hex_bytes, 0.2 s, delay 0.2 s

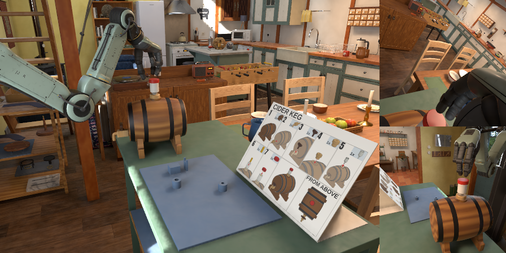R -172 218 1198, 5 100 8, 55 -10 83, 51, tips 19 21 149, 31 91 150, 8 91 149, -13 48 80. Camera 569, 0 36 93, 100 1 0

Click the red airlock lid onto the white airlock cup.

8028998718957F98008407FF7FE8008008058008007F980D800800800
